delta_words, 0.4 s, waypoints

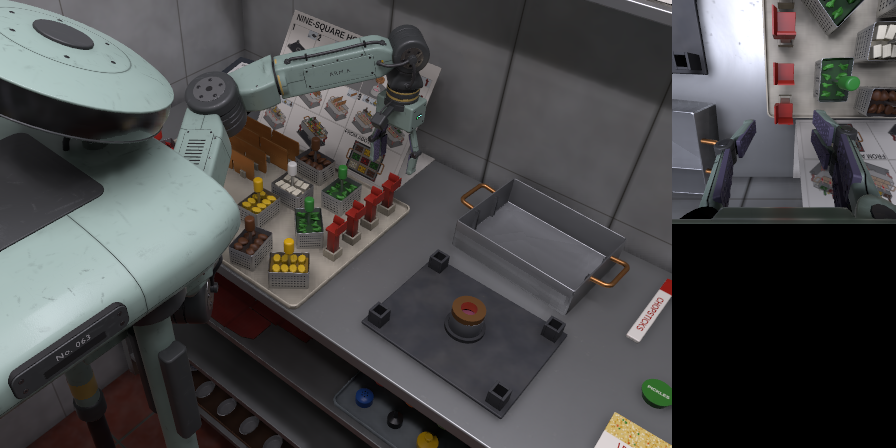R 153 800 1107, 0 100 0, -77 0 63, 71. Base. Camera 945, 3 66 75, 100 -4 0

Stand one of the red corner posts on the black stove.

R down 67 close 25 B500500500
